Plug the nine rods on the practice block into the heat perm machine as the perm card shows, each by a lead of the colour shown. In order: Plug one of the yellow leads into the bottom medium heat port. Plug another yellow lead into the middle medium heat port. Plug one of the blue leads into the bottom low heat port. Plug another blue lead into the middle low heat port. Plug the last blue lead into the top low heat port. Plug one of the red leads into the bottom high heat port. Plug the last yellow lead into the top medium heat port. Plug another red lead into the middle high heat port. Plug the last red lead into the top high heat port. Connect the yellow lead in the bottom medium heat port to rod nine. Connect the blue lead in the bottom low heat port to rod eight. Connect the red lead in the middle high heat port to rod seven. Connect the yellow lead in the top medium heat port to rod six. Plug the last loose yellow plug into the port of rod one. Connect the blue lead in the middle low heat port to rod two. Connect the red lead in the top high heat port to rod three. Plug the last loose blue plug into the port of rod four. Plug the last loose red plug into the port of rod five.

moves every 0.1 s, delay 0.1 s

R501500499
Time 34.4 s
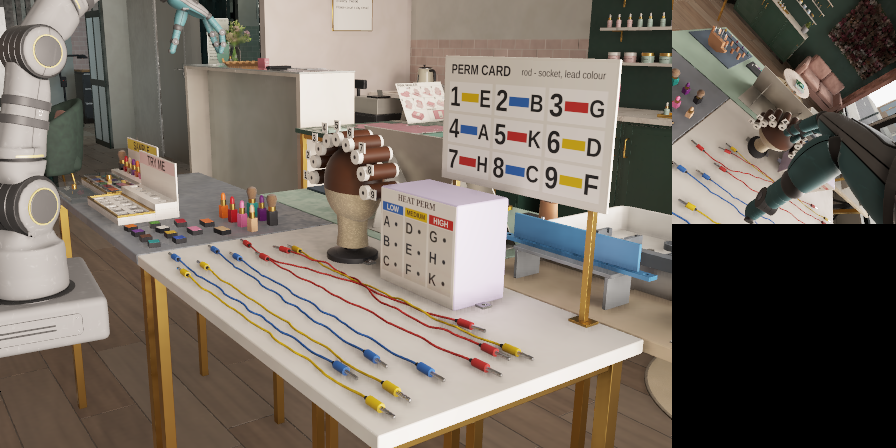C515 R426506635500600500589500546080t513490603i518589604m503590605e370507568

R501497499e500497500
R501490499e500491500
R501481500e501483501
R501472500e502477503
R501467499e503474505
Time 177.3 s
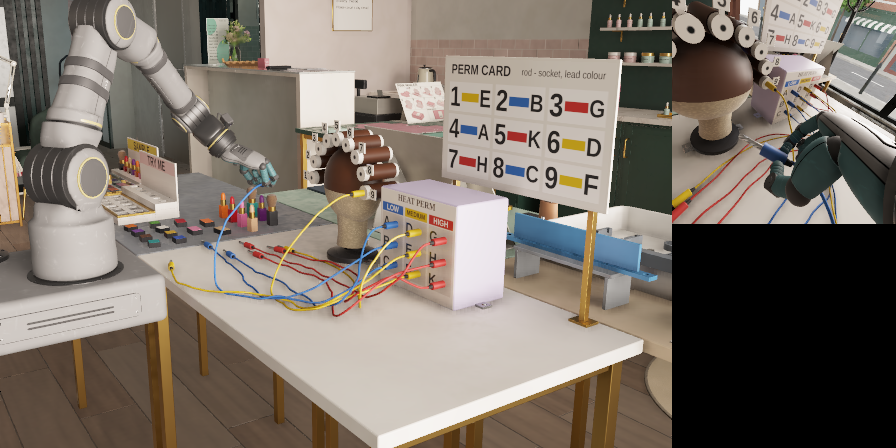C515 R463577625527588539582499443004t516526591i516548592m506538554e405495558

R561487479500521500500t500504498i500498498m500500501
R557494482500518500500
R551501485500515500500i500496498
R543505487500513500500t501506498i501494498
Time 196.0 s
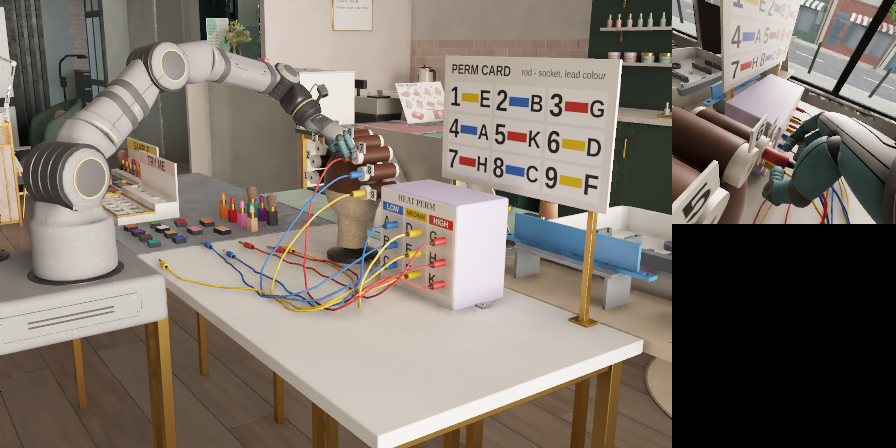C515 R504563628539588525554500416012t514521591i514557592m505537560e420514576

R472497504495483501500
R471506509494479501500
R471510511493476501500
R471511512493476501500
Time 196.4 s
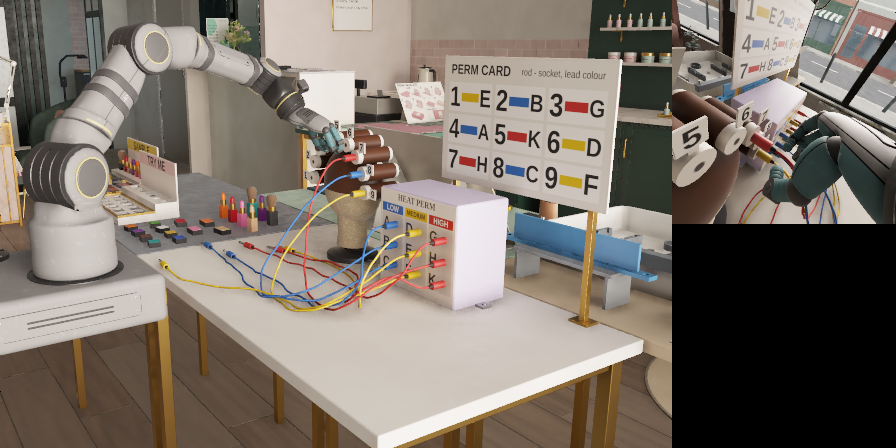C515 R495561628535590527566497425011t514522591i514557592m505537562e414506571

R472512513493476501500
R473513513493476501500
R476515513493476501500
R478517513493476501500
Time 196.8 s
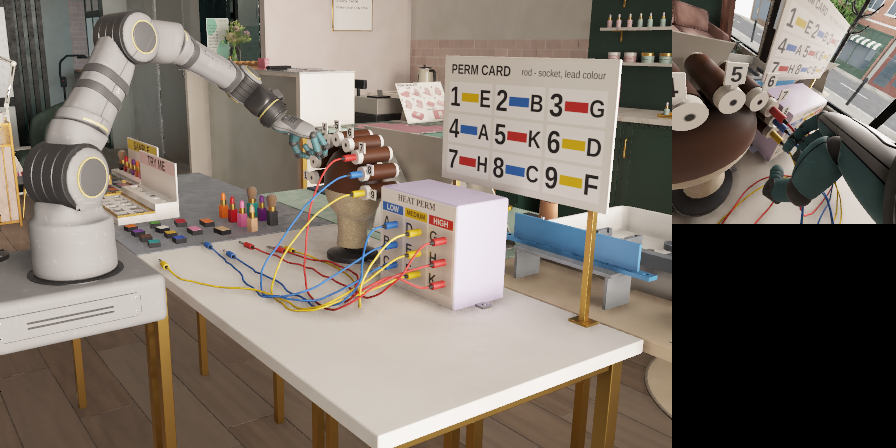C515 R486565633527592529584492446011t514522591i514557592m505537562e410501567

R481519513494476501500t500504500i500496500
R483521513494476501500t501505498i501495498
R486523513494476500500t500501500i500499500e497500501
R488525513493476500500t500502499i500497499e499502503
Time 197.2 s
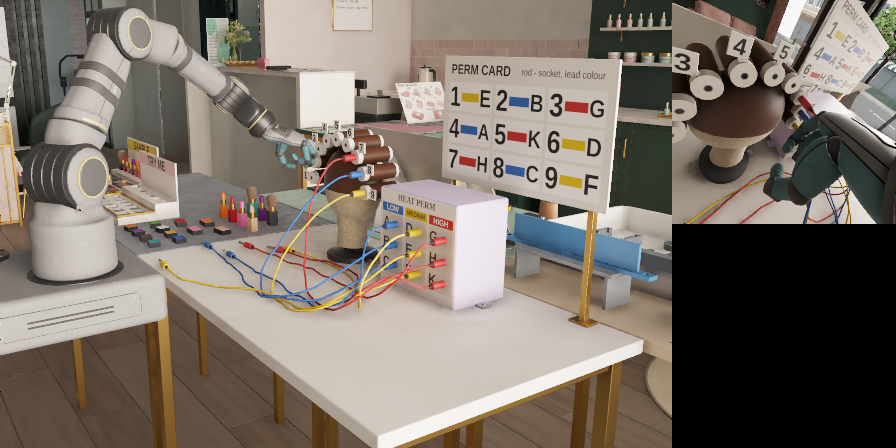C515 R478571637518594528595490472007t514525590i515554591m505537562e409500566

R491527513493476501500t501508496i502491496m500500498e502504505
R493528513493475501500t500499500i500500501m500500501
R495530513494476501500t501504499i501496499m500500499
R496531513494476501500t500496502i499505502m500500501
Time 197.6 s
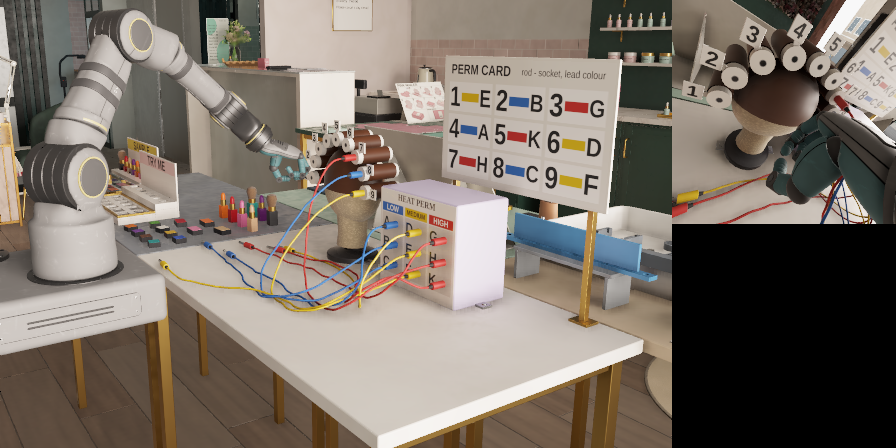C515 R474580642511597524599489500000t515530588i516548589m505537561e409501567

R496531514494476501500i499503501
R497531514494476501500m500500501
R497531514494476501500
R497532513494476501500
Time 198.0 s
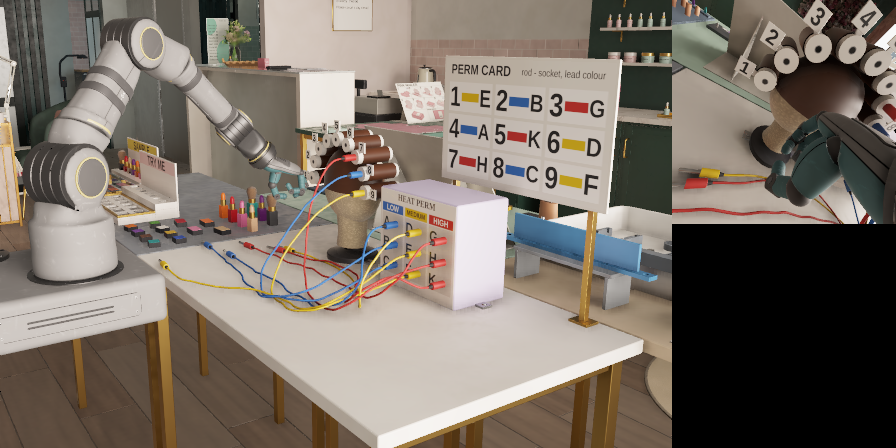C515 R472591647504598518595491531005t515526590i515553591m505537562e415506571

R497531514494476500500
R496531514494476500500
R496531514494476500500
R496531513494476501500
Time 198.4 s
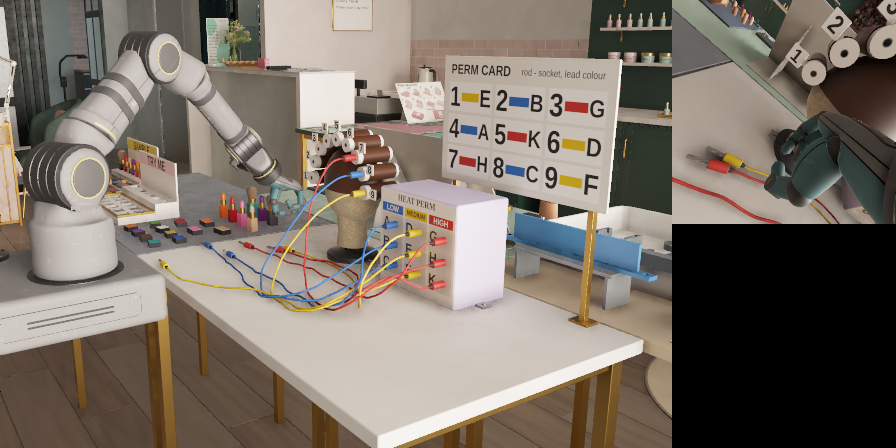C515 R471601651500599511584494554006t515526590i515553591m505537562e420510573

R497528512494479501500
R498522510496483501500
R499515507497488501500
R499508503
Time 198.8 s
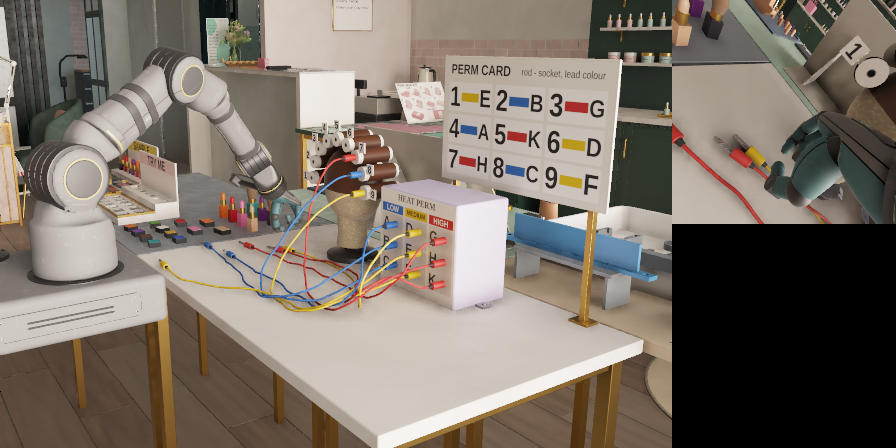C515 R470611655497600503567499574006t515526590i515553591m505537562e431519573

hold
R500500499500499500500
hold
hold
R492504507499500498500
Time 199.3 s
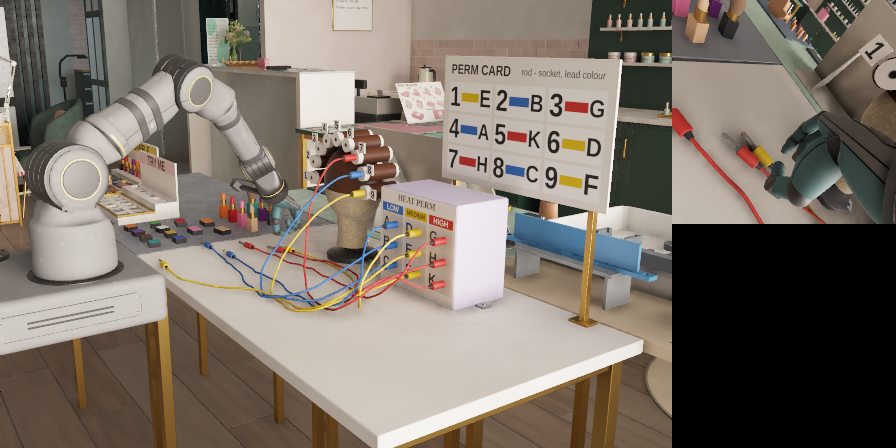C515 R469613656497600502564500577006t515526590i515553591m505537562e432521573

R483509516497500496500e479507523
R474515523495501493500e472512531
R471517525494501493500e471516531
R477517520495501494500
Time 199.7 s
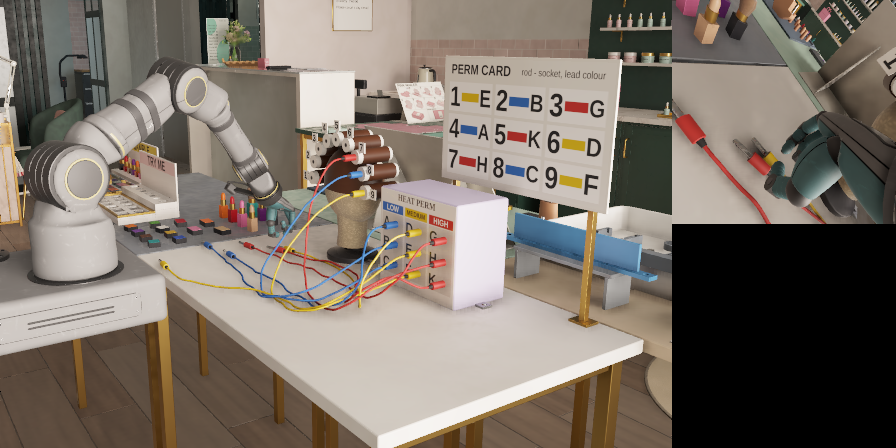C515 R465615659500600499564500577006t515526590i515553591m505537562e428522578

R485517514497500496500
R493517507
R497517502
R499512500
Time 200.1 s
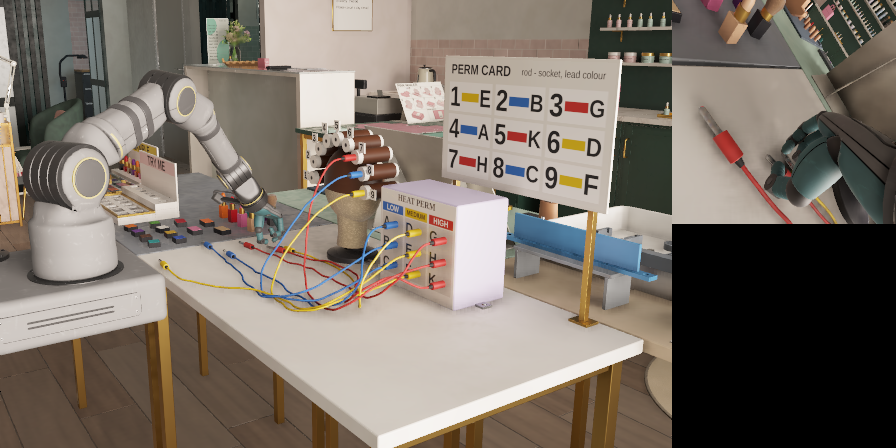C515 R459622665506600495564500576006t515526590i515553591m505537562e422529585

hold
R501501499
R501500499t500503500i500498500
Rt500505500i501495500
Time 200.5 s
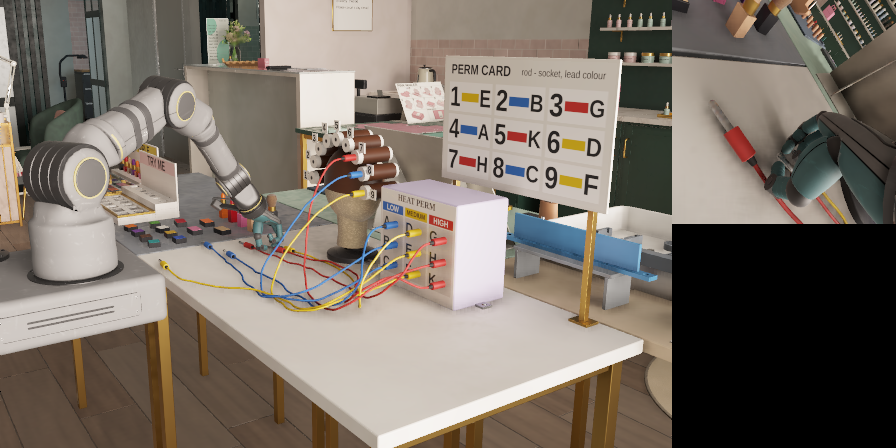C515 R458624665506600495564500577006t515526590i515553591m505537562e422530586

hold
Ri501495500
Rt500502500i500495500
Rt500502500i500495500
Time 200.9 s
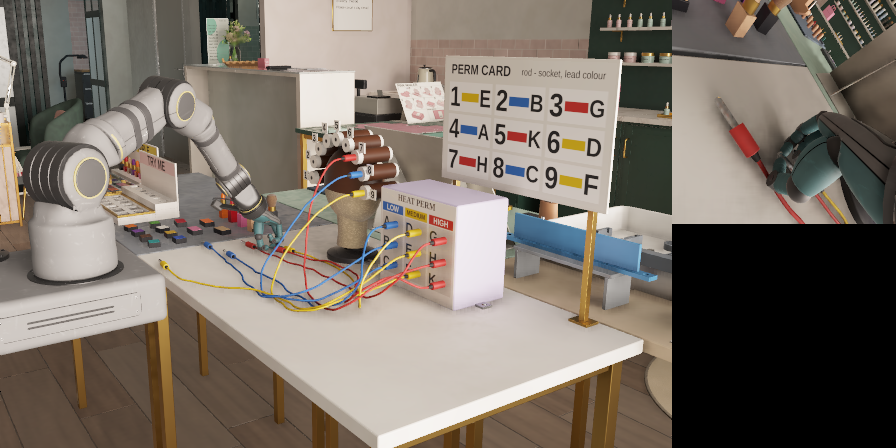C515 R458624665506600495564500577000t515530590i516548592m505537562e421530586

Rt500501499i500498499
Rt500505497i501494496m500500498
Rt501509495i502491494m500500497
Rt501509496i502491495
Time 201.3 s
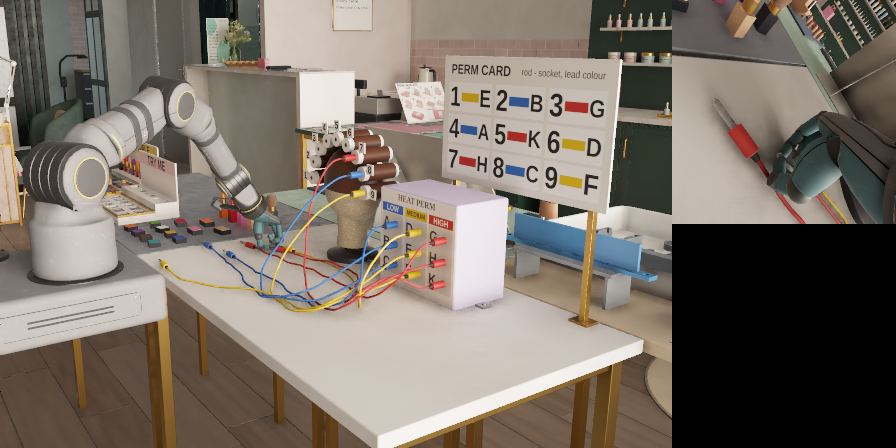C515 R458624665506600495564500577000t515530590i516546592m505537562e422530586

Rm500500497
hold
Rm500500497
hold
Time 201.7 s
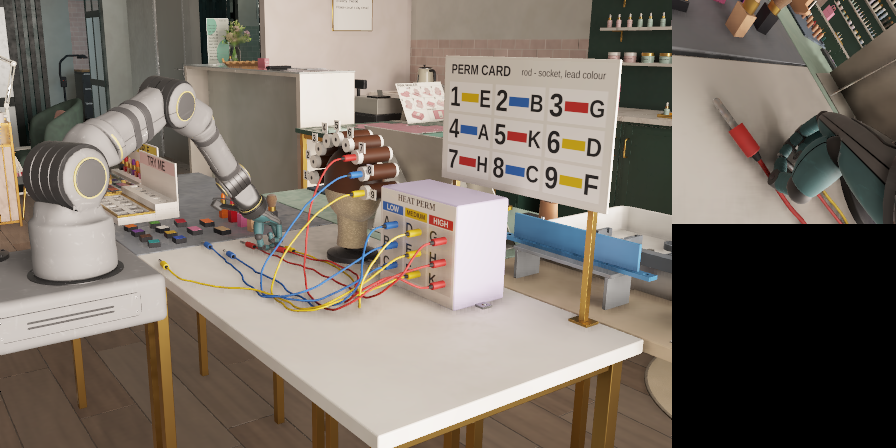C515 R458624665506600495564500577000t514531590i516545591m505537558e421530586

hold
R501497499500501500500m500500498
R501494499500504500500
R500493499500510500500
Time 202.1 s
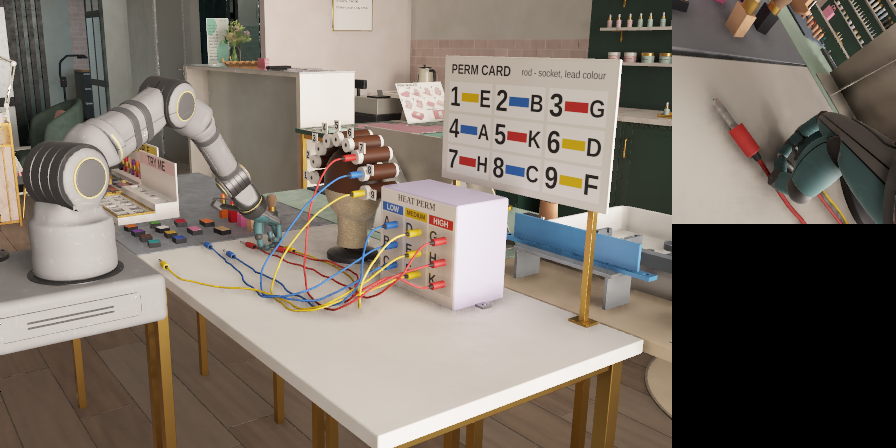C515 R459624665506600495565500576000t514531590i516545591m505537556e421530586

R500494499500517500500m500501498
R499497499500522500500
R499499499500524500500
R499500499500525500500
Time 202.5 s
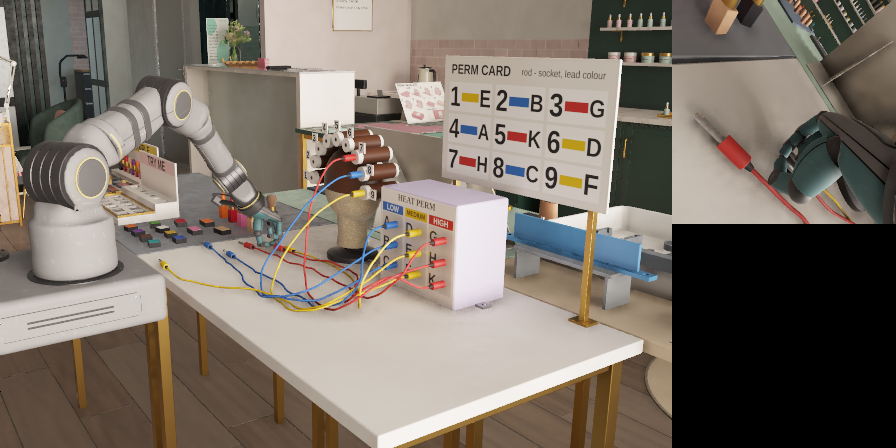C515 R458623665505600494576500565000t514531590i516545591m505538553e419530587

R499500498500524500500
R499500498500517499500
R500500498500510499500
hold
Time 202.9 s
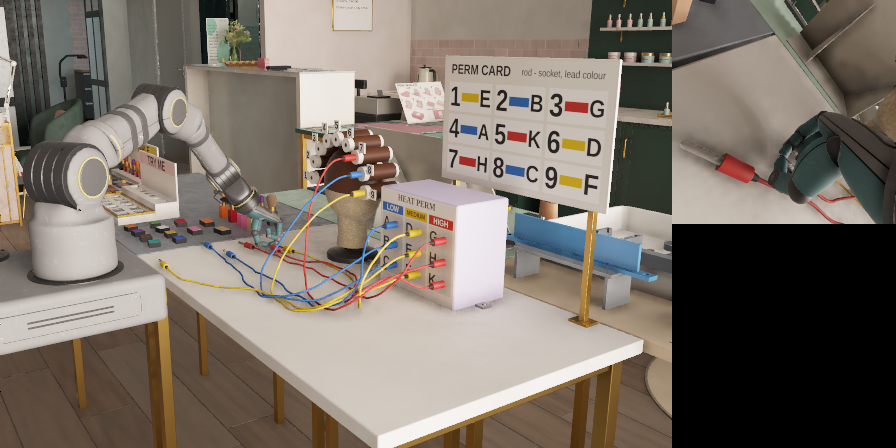C515 R458623664503600493591500542000t514531590i516545591m505538553e416534590

R501499499500501500500
R500499500
hold
hold
Rt501506497i501494497
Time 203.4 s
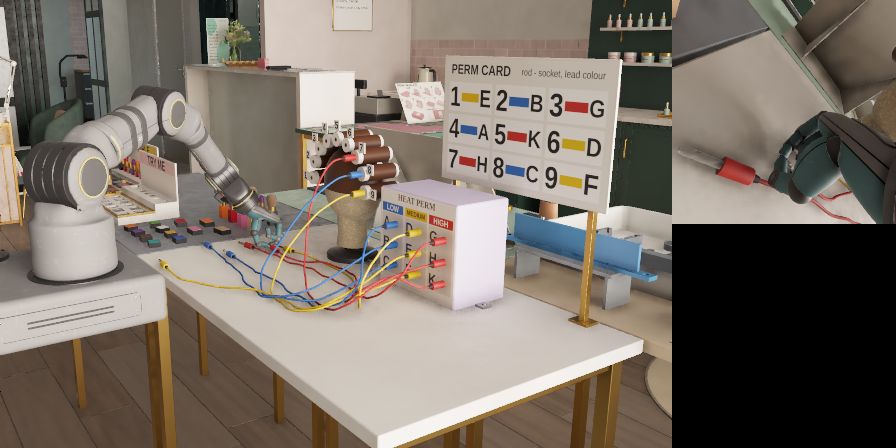C515 R458623665503600493591500541000t514531590i516545591m505538553e416534590

R501500499t500501499i500499499
Rt500499500i500501500
Rt500499500i500501500
Rt500498500i500502500
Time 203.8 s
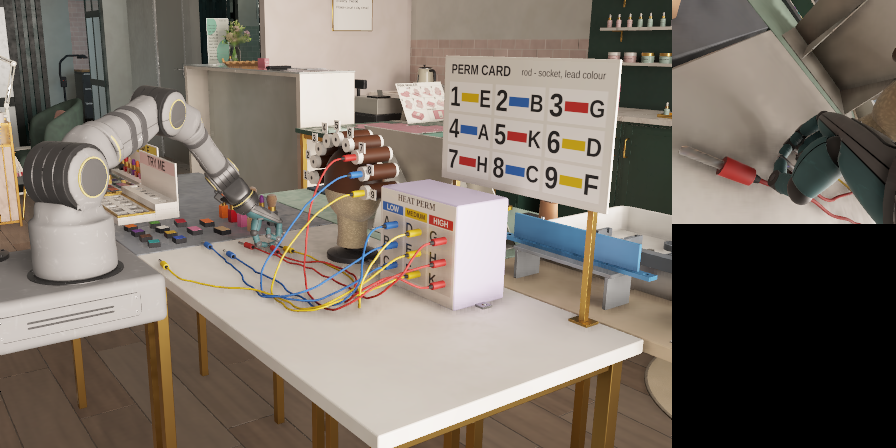C515 R458623665503600493591500541000t514530590i516546592m505538553e416534590

Rt500498500i500502500
R500500499t500495500i499506499m500499502
Rt501496500i499506500m500500505
Rt501499500i499504500m500500505
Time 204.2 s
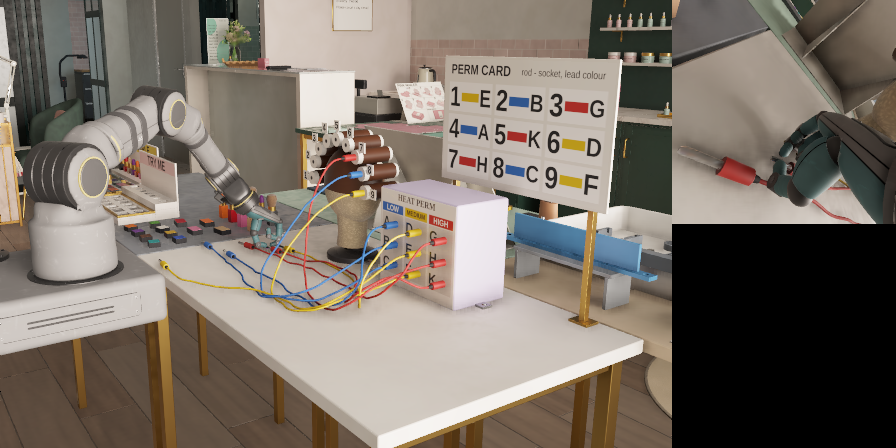C515 R458623665503600493591500541003t514527590i515549591m505537553e416534590

Rm500500505
Rm500500504
Rm500499504
R501496499t500496500i500504500m500500502
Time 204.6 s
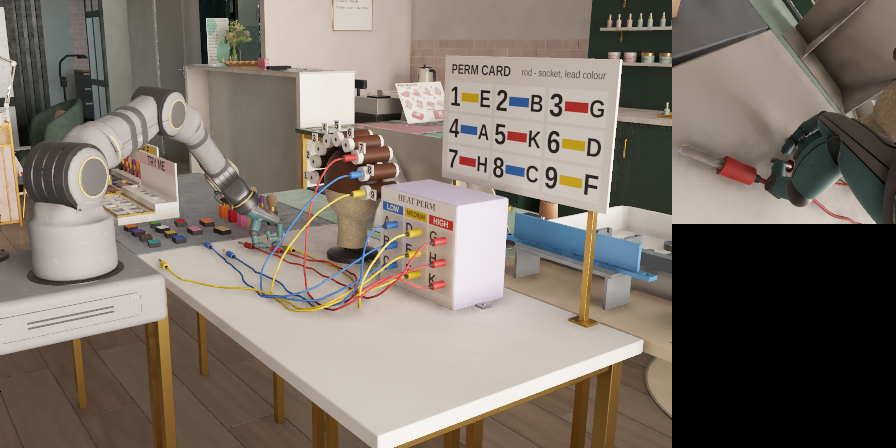C515 R458623664503600493591500541006t515526590i515553591m505537560e416534590

R503486498502499501500m500500501
R507478495504497504500
R513478490509494507500
R519484485513491511500e520471476
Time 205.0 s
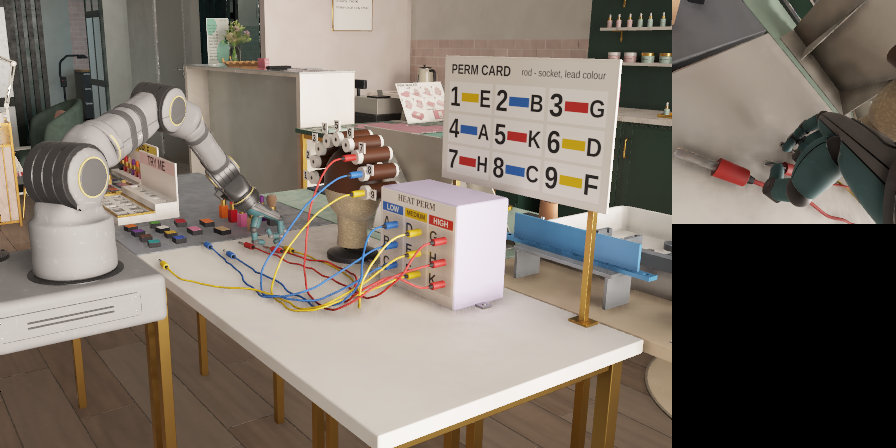C515 R458620664502600494591500542011t515523590i515556591m505537562e417531589

R522489483516489513500
R524491482517488514500
R524492482517488514500
R524493482517488514500
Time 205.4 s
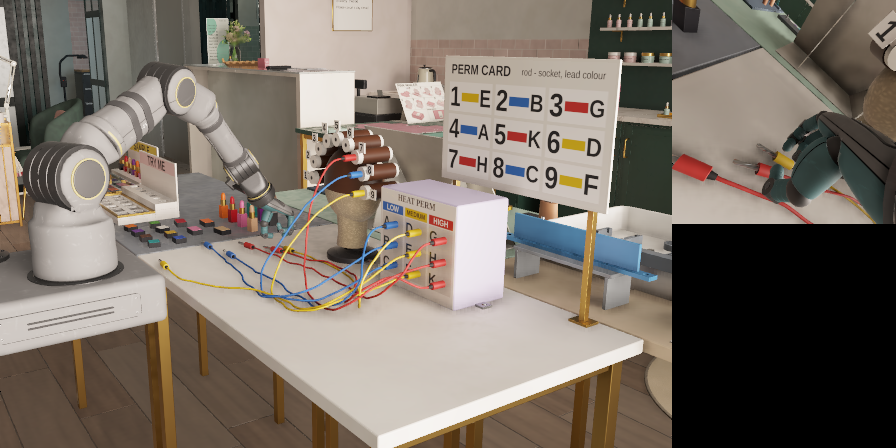C515 R464616660489599509585504552011t515522590i515557591m505537562e425523580

R523493483517489513500
R522493484516489512500
R519492487514491510500
R515492490511493508500
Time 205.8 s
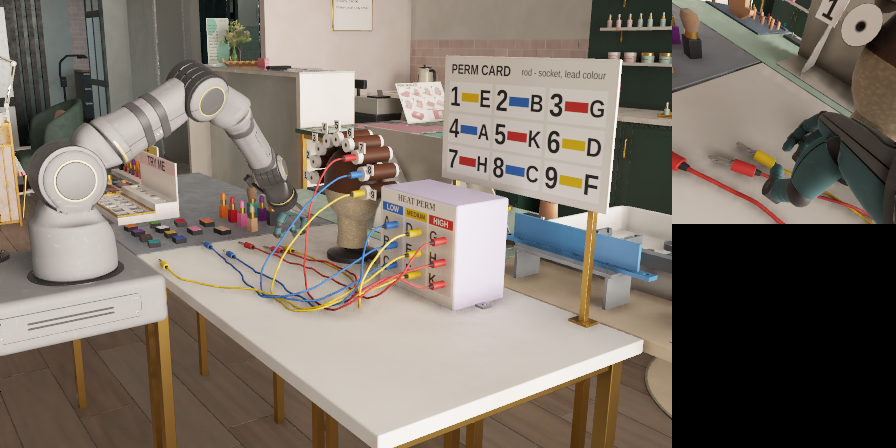C515 R472613655471592525576506565011t515522590i515557591m505537562e446527561

R510494494
hold
hold
hold
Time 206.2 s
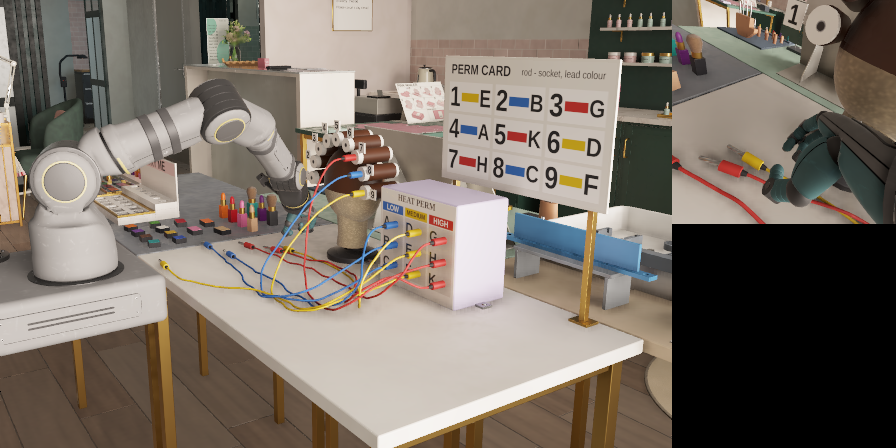C515 R475612653465589531573505569011t515522590i515557591m505537562e451532554

R500508505499502502500
R499516510497503504500
R497521513496504505500
R496521512497503504500
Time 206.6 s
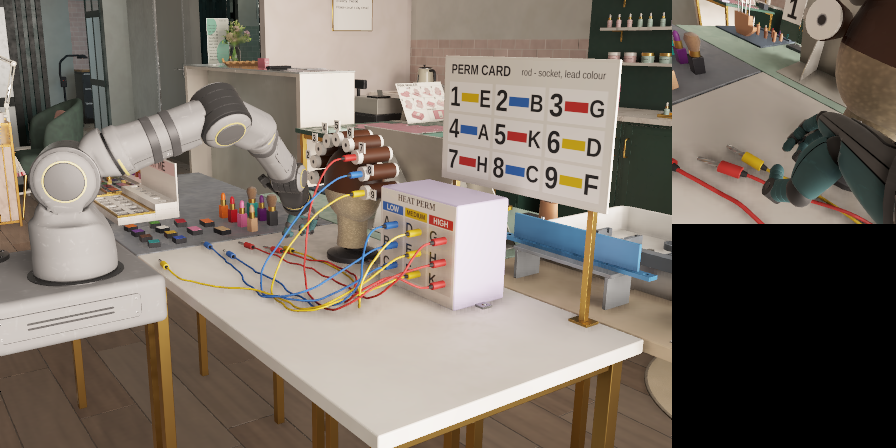C515 R475614654464588530573507568011t515522590i515557591m505537562e451534556

R495518509498502502500
R495517507
R495514506
R494514505t500502500i500497500
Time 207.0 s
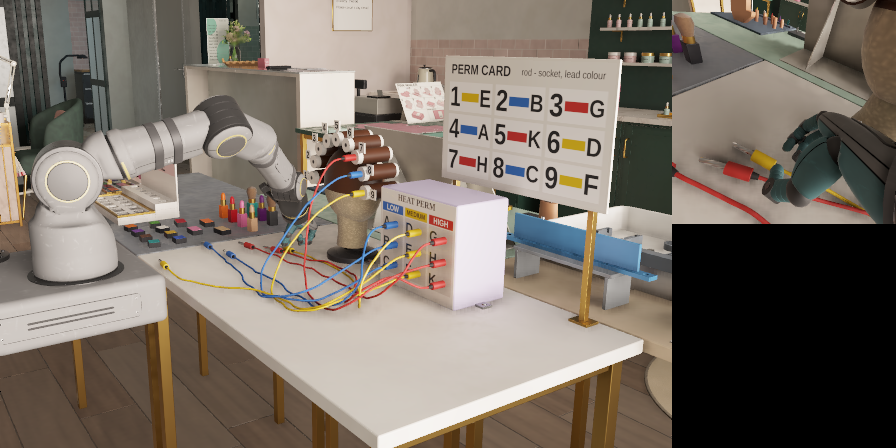C515 R473620658461588528575512565011t515522590i515557591m505537562e450539561

R496510503503501497500t500504500i500495500
R498506501505501495500
R499502500505500495500t500503500i500495500
Ri501496500
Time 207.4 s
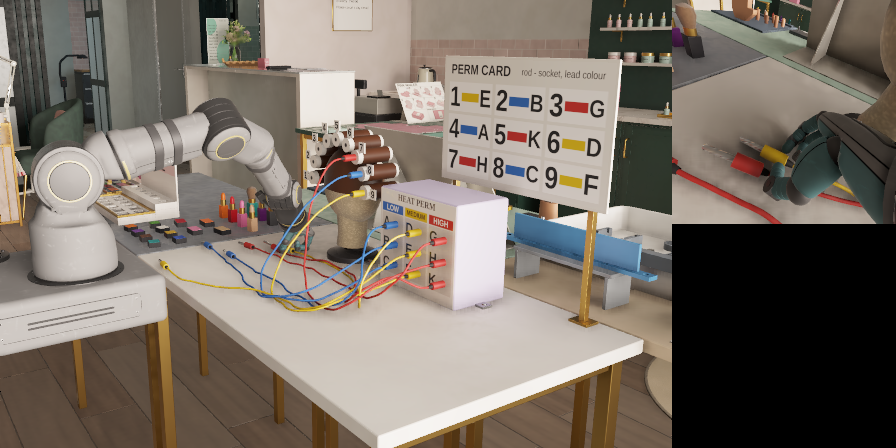C515 R472624659464588531576507565006t515526590i515552592m506537562e448538564

R500499499t500502501
R500499499t500502499i501496498
Rt501511495i502488493m500500498
R501499500t502519489i504481487m500500497
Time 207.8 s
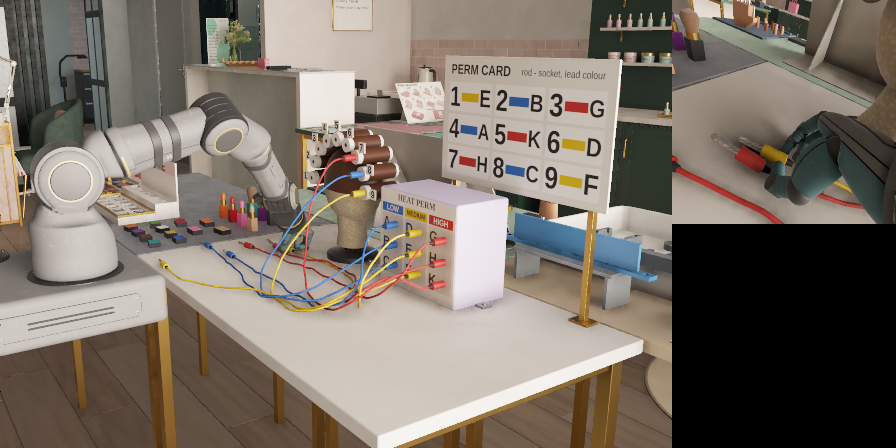C515 R472624659466588533575505566004t515527590i516550592m506537562e448537564

hold
Rt502517490i504483489m500500497
Rt502516491i503485490
Rt502514493i503486492m500500497
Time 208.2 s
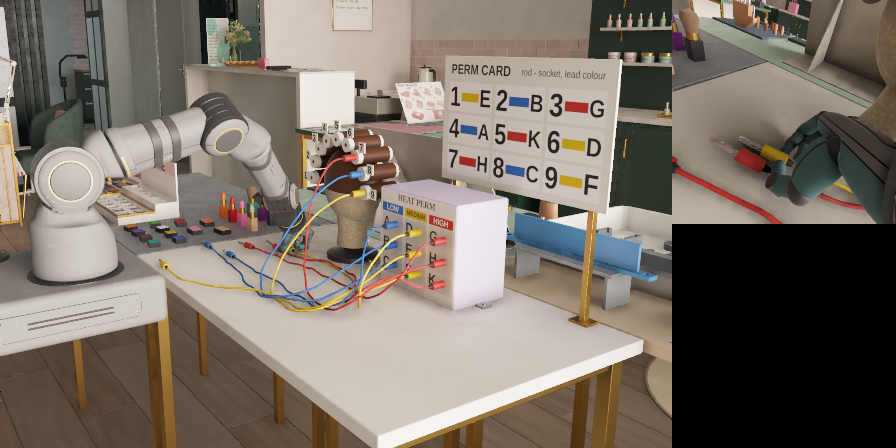C515 R472624659466588533575505566002t515528590i515548591m506537558e448538564

R502500500501500499500t501512494i502487493
R505500501502500497500t501511495i502489494m500500497
R506500501t501510496i501490495m500500499
R504500501502500498500t500505498i499496497m500500502
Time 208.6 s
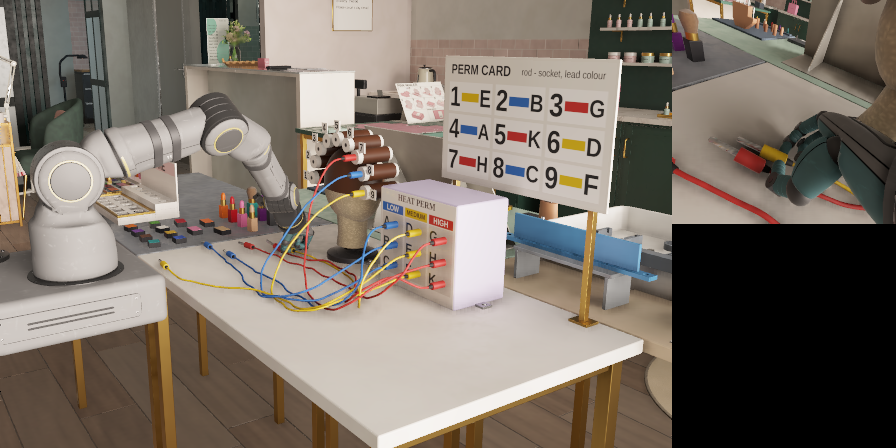C515 R472624659467588533575504565002t515528590i517548592m506537556e448537564

R502501500t500499499i499504499m500499506
R501502499t500497500i499506500m500500507
R501502499t499496500i499506500
R501502499t499496501
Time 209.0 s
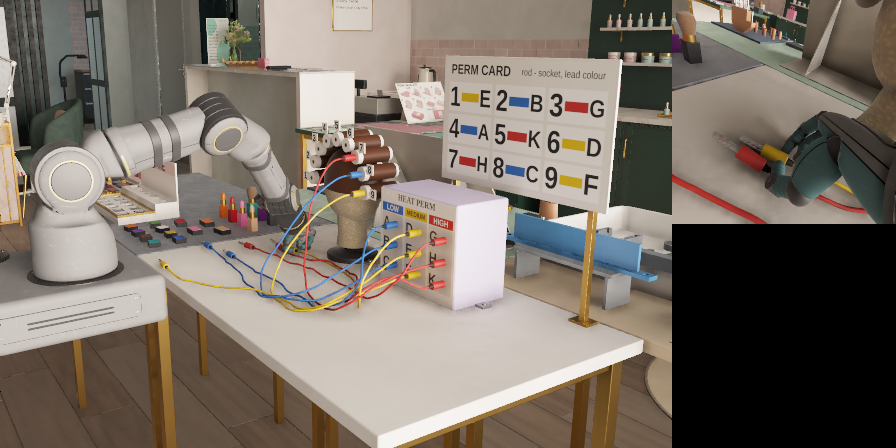C515 R473624660468588535576501566005t515526590i515553591m506536561e448538565

Ri500501500
hold
hold
Rt499500501i500497500
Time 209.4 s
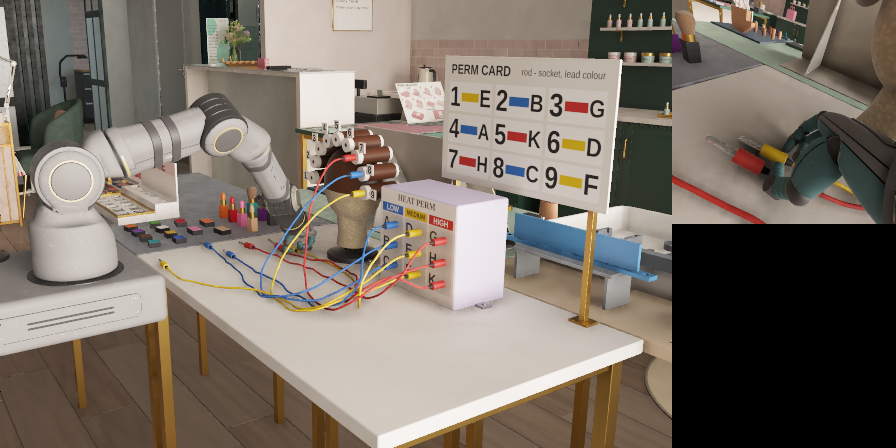C515 R474624660468588535576501565008t516525590i515555592m506537562e448538565

Rt499503501i500495500
Rt499503501
Rt499503501i501496500
R500501500t499498500i500499500
